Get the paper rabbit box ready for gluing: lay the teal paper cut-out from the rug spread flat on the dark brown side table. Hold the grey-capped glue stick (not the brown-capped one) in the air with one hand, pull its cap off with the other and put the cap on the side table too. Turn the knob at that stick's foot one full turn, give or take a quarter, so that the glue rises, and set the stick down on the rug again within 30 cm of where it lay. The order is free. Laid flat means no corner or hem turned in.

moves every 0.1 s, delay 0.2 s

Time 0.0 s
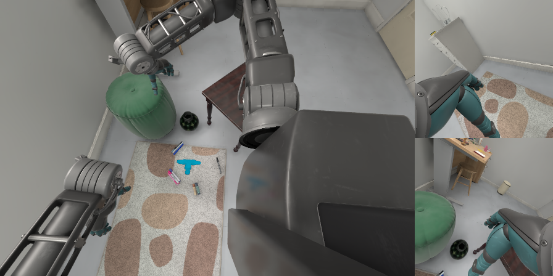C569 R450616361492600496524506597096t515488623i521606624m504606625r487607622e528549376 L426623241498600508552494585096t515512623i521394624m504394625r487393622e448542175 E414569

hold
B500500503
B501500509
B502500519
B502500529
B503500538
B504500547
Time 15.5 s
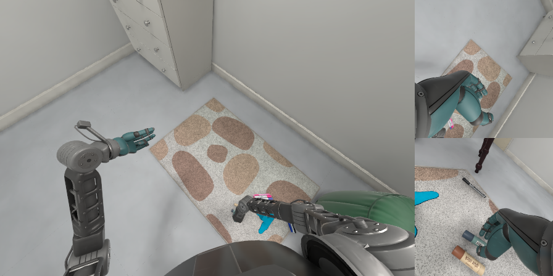C569 R554777216505599514464514408025t515528624i524567625m506568625r490540566e593644229 L444626305579526556536407493044t515482625i524424625m506424625r490460566e409637199 E485569

Rt500499500
L500500500
hold
R500503499
R500507498498500501500
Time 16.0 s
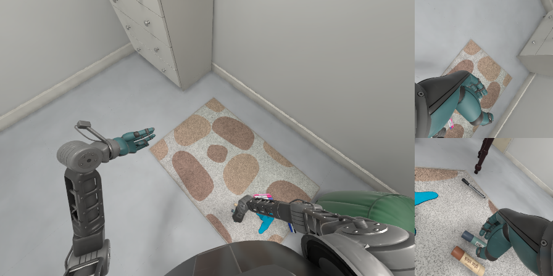C569 R554777216505599513464513408027t515526624i524568626m506568625r490540566e592644229 L444626305579526556536407493044t515482625i524424625m506424625r490460566e409637199 E485569

R499511498497500502500
R498512498497500502500
R498512499
R499510499
R500507499t500505500i500495500m500495500
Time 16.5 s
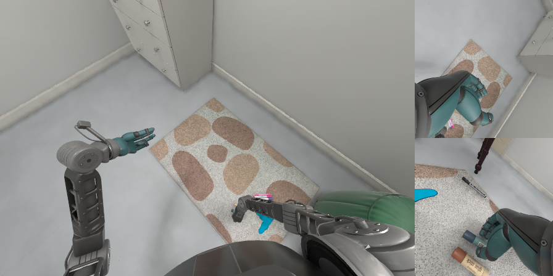C569 R554782215503600509464509407027t515526624i524568626m506568625r490540566e584646228 L444626305579526556536407493044t515482625i524424625m506424625r490460566e409637199 E485569

hold
Rt500505500i500497500m500496500
Rt500504500i500496500m500496500
Rt500499500i500502500m500496500
Rt501506498i500499499m500498499
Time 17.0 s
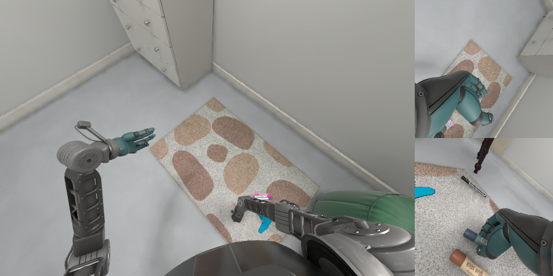C569 R553784214503600507464508407018t515529625i523562625m506563625r490540566e577647228 L444626305579526556536407493044t515482625i524424625m506424625r490460566e409637199 E485569

Rt502521493i499493497m500493496r500500498
Rt504533486i498485495m499488494r500500497
Rt504534485i498483495m499485493r500500497
Rt503532485i498483494m499484493r500500497
Rr500500497
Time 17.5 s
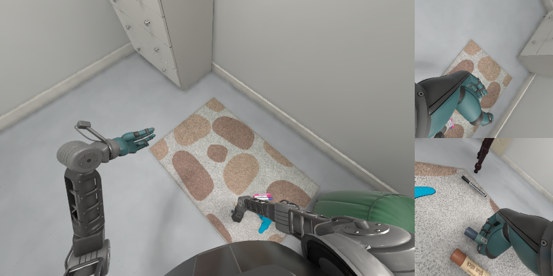C569 R553784214503600508464508407014t516533624i523562624m506562624r490540564e577647228 L444626305579526556536407493044t515482625i524424625m506424625r490460566e409637199 E485569

Rr500500497
Rr500501497
hold
R503498504r500501497
R503490504
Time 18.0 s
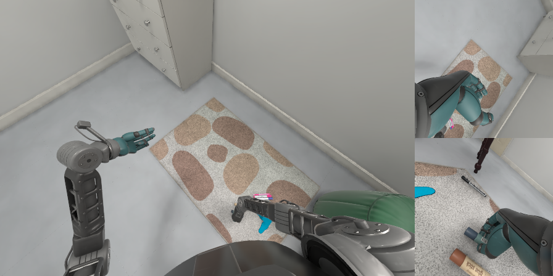C569 R553784214503600507464508407014t515533624i524562624m505562625r490541559e577647228 L444626305579526556536407493044t515482625i524424625m506424625r490460566e409637199 E485569

R501478502
R500468501501499500500i497483494m500484492r500501499
R496464507503498501500
R488467519507496501500
R479473531511493502500
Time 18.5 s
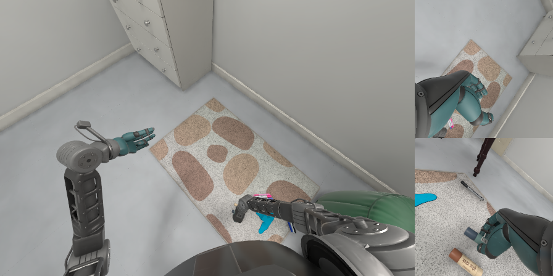C569 R554774216503599510465510407014t515533624i523562625m506562625r490542556e593644229 L444626305579526556536407493044t515482625i524424625m506424625r490460566e409637199 E485569

R473479539515492503500
R472482542516492503500
R474482542516493502500
R475481542516494502500
R475480541517495503500
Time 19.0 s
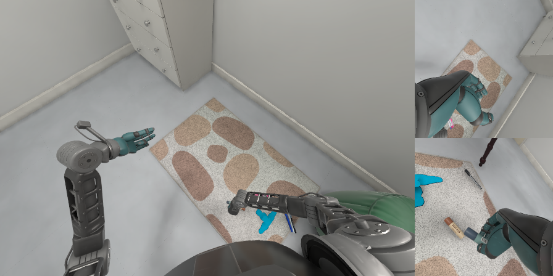C569 R542761234496594533476531408014t515533624i523562625m506562625r490543556e603639235 L444626305579526556536407493044t515482625i524424625m506424625r490460566e409637199 E485569

R474478541517495503500
R474477541516495503500
R474476540516496503500
R474475539516496504500
R475474538516497504500t502531485r500501500
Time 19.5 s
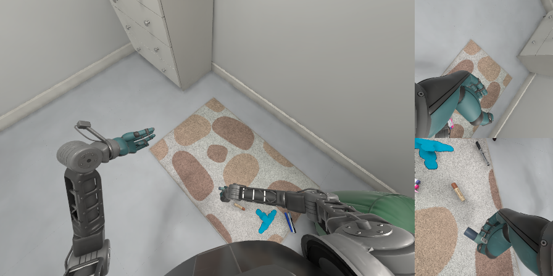C569 R528749257488580558482556419014t515533624i523562625m506562625r490543556e603638239 L444626305579526556536407493044t515482625i524424625m506424625r490460566e409637199 E485569

R475473539516497504500
R475472538516497504500
R475471536516497504500
R476469535517498504500
R477467535517498504500
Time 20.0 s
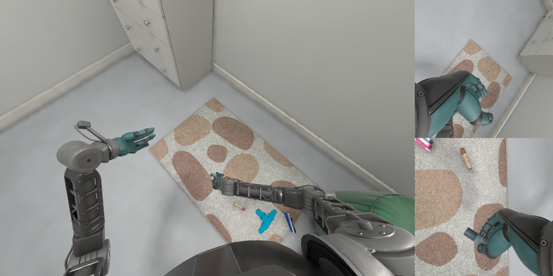C569 R514733278478559578481576437014t515533623i523562625m506562625r490544556e601639241 L444626305579526556536407493044t515482625i524424625m506424625r490460566e409637199 E485569

R477467534516498505500
R477465533516499505500
R478464532517499505500
R478463531517499506500
R478461529517498506500
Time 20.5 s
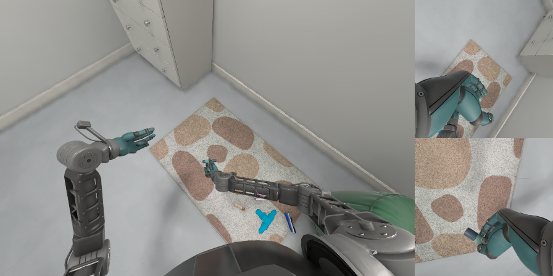C569 R501714297472532591476589461014t515533623i523562625m506562625r490544556e598640243 L444626305579526556536407493044t515482625i524424625m506424625r490460566e409637199 E485569

R479460528517499506500
R481459527518499506500
R481457525518499506500
R482455523518499506500
R483454521518499506500
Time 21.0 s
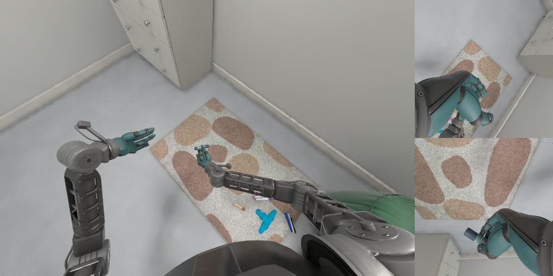C569 R490692312468499595466594490014t515533623i523562625m506562625r490544556e593641245 L444626305579526556536407493044t515482625i524424625m506424625r490460566e409637199 E485569

R484454519518499507500 L502500501
R485453517519499507500 L506502504
R487451514520499507500 L512504508500500499500
R488449511520499507500 L517505513
R489449509519499507500 L521506515e506501514
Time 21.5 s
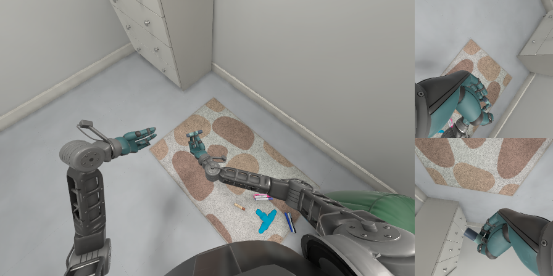C569 R481665322469464588455587520014t515533623i523562625m506562625r490544556e589642247 L446627306579526556536407493044t515482625i524424625m506424625r490460566e409637200 E485569

R491451508519499507500 L522507516
R492458505517499506500 L520506514
R495471503512500504500 L515505511
R497484501507500502500 L510503507
R499493500t503531486i498482493
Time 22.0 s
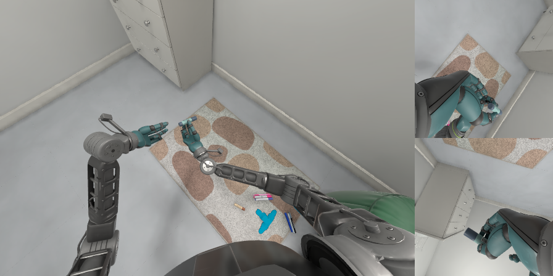C569 R476640325474434571445571545014t515533623i523562625m506562625r490544556e585641251 L456630313579526556535407492044t515482625i524424625m506424625r490460566e413638206 E485569

hold
hold
hold
L504502502t500494500i500505500m500505500
L509505505
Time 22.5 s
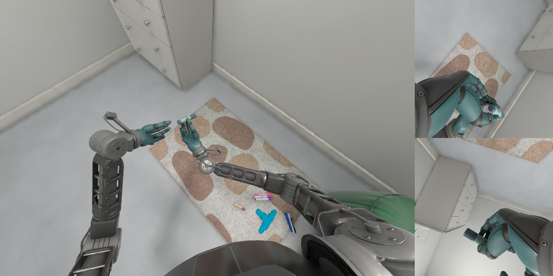C569 R476637325474431568445568548014t515533624i524561625m506562625r490544556e585641252 L458630315579526556536407493044t515482625i524424625m506424625r490460566e415639208 E485569

L513507508499501500500t500495500i500505500m500505500
R500500500 L514508509t500495499i500502500m500502499
L512507509t501485497i499507499m500507498r500500498
L510504507500500501500t500495499i500503499m500503499r500500499
L508503505t500504501i500499500m500500501r500500501
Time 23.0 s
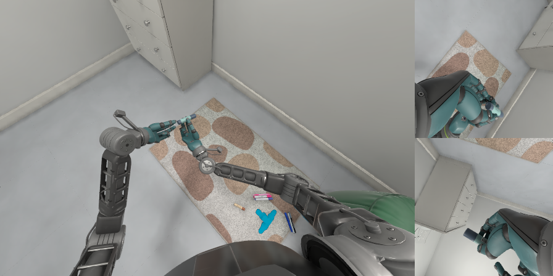C569 R476637325474431568445568548014t515533624i524561625m506562625r490544556e585641252 L463634318580526555536407493029t515474624i524430625m506430625r490460566e417639211 E485569

L507502505i501497501r500500501
L504501503m500498501
L502501501
hold
Lt500494500i500506500m500505500
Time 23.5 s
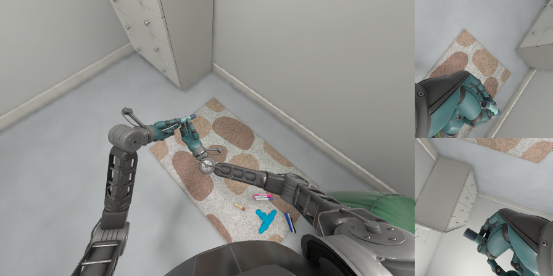C569 R476637325474431568445568548014t515533624i524561625m506562625r490544556e584641252 L467635320579527555536407493029t515475624i524431625m506431625r490460566e419639214 E485569

hold
Lt500494500i500506500m500505500
Rt504531487 Lt500496500i500506500m500505500
Lt500496500i500506500m500505500
Lt500496500i500506500m500501500
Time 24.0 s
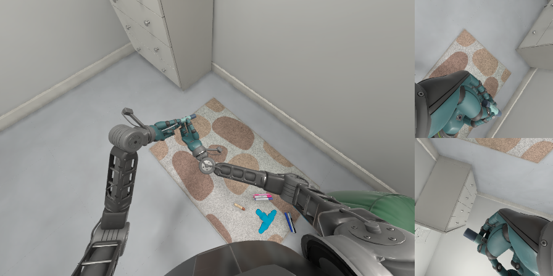C569 R476637325474431568445568548014t515533624i524561625m506562625r490544556e585641252 L467635320579527555536407493018t515469625i524436626m506436625r490460566e420639214 E485569

Lt500498499i499502499m500502499
Rt505532485 Lt501485495i498507497m500508496r500500499
Lt502475490i497512495m499513494r500500497
Lt503475490i498513495m499513494
Lr500500497
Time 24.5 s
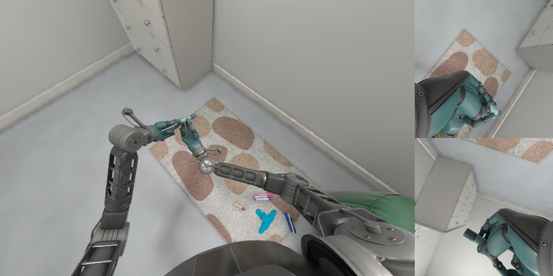C569 R476637325474431568445568548014t515532624i524560625m506561624r490544556e585641252 L467635320579527555536407493012t515467624i524441626m506438625r490460566e420639214 E485569

Lr500500497
Lt502476490m500513494
Lr500500497
hold
Lr500499497
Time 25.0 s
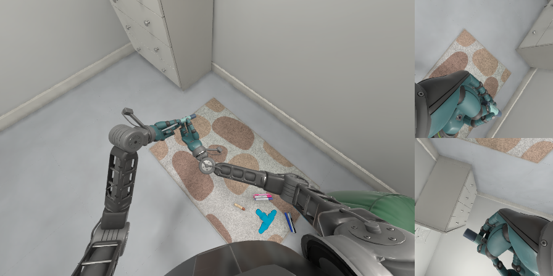C569 R476637325474431568445568548014t515532624i524561625m506561624r490544556e585641252 L467635320579527555536407493009t515465624i525443625m506439625r490460561e420639214 E485569

L500499500503501501500
L500499500507502504500
L500500500512504508500r500499499
L500500499518506512500
L499500499522507515500
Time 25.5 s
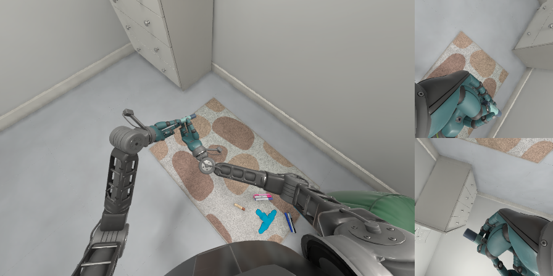C569 R476637325474431568445568548014t515532624i524561625m506561624r490544556e585641252 L467635320579527555539408488009t515465624i525443625m507439625r490459557e419639212 E485569

L500500499523507515500r500499499e487498479
L500500500522507515500
L499500500522507515500t503475489m499514493
L499500500522507514500
L500500500522507514500t503473488i496513495m499515493
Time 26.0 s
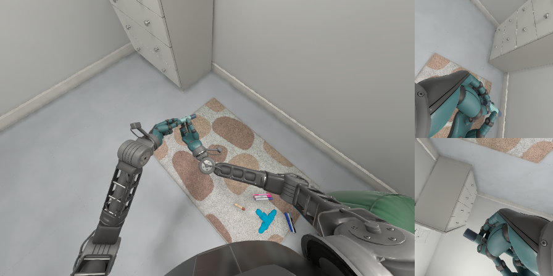C569 R476637325474431568445568548014t515532624i524560625m506561624r490544556e585641252 L467635320580527554557436449009t515465624i525443625m507439625r490457556e413639203 E485569

L500500500523506515500t503470486i496514494m499517492e490496484
L499500500523506515500t504468485i496515494
L499500500522507514500t504467484i497516493m499518491
L499500500522507514500
Rt506532486i496483492 L499500500522507515500
